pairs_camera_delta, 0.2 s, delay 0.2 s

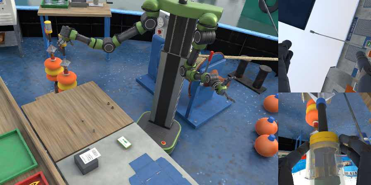R -650 -420 2045, -58 33 74, -60 44 -67, 58, tips 0 -38 145, 12 37 147, -12 37 147. L 596 -19 1522, 30 5 -95, 10 99 9, 126, tips 0 75 145, 12 -74 147, -12 -74 147. Base. Camera 2178, 10 -77 -63

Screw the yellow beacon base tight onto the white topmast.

R: position x=-1 y=+2 z=+0 rotation rx=+1.1 ry=-8.4 rz=-7.0 grip=+3 thumb thumb_x=+0 thumb_y=-1 thumb_z=+0 index index_x=+0 index_y=+2 index_z=+0 middle middle_x=+0 middle_y=+2 middle_z=+0 | L: position x=+0 y=+1 z=-1 rotation rx=+0.0 ry=+0.0 rz=+0.1 | base forward=+0 left=+0 turn_left=+0.0
